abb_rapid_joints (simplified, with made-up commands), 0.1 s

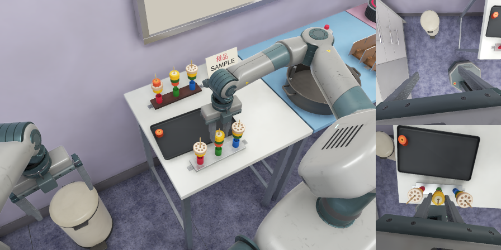R joints 92 34 -92 120 -89 88 99, 503 -117 130, 1 0 -100, -23 -97 0, 40. L joints -22 128 23 112 122 -75 32, 496 416 295, 0 0 -100, 0 -100 0, 128. Torso joints 668. Base. Camera 20 338 1014, 52 -35 -78, -59 -81 -3
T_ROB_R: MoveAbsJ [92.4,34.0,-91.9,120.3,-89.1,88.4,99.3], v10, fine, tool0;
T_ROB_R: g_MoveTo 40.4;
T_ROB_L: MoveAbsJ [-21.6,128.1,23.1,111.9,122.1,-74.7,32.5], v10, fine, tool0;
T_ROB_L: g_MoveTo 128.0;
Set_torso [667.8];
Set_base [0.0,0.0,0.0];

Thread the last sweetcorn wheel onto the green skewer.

T_ROB_R: MoveAbsJ [92.3,33.9,-92.0,120.0,-88.8,88.6,99.0], v20, fine, tool0;
T_ROB_R: g_MoveTo 54.4;
